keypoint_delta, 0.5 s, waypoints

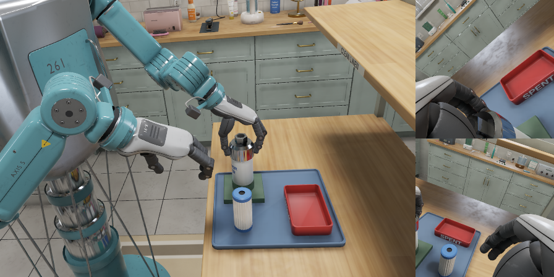R -79 344 481, 7 91 40, 99 -1 -16, 64, tips 15 7 125, 21 86 126, 4 87 125. L 43 440 678, 0 100 0, -100 0 -9, 51, tips 16 -13 125, 22 -78 125, 4 -79 126. Base. Camera 1378, -5 51 86, 100 9 0

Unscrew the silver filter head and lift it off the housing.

R500500500495500501504500500t500500500i500500500m500500500 L500500500514500459487499548t500503500i500496500m500496500 B500500500
